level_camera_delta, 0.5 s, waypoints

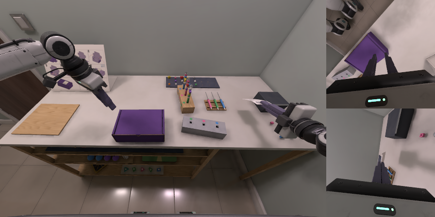R 476 395 383, 1 34 94, -1 94 -34, 0. L -236 373 356, 17 98 9, -81 9 57, 30. Base. Head 0 48. Camera 1325, 0 74 67, 100 0 0

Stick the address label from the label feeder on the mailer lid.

R308499476505499500499 L500500500 B500500500 E499500
